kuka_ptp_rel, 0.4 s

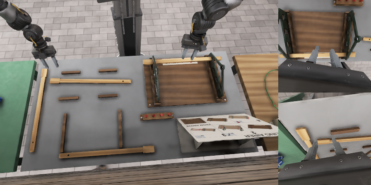R joints 9 94 -91 119 18 -24 84, 223 -540 73, 42 -1 -91, 3 100 0, 48. L joints 102 36 -120 131 -61 -19 -22, 432 226 224, 19 -8 -98, -37 -93 0, 36. Torso joints 886. Base. Camera 828 -149 920, -35 10 -93, 23 97 2

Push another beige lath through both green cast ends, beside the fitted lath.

R: PTP_REL {A1 -1.26, A2 0.18, A3 -0.72, A4 -10.47, A5 1.10, A6 7.82, A7 8.13}
L: PTP_REL {A1 -0.01, A2 0.02, A3 0.00, A4 -0.05, A5 0.02, A6 0.02, A7 -0.07}
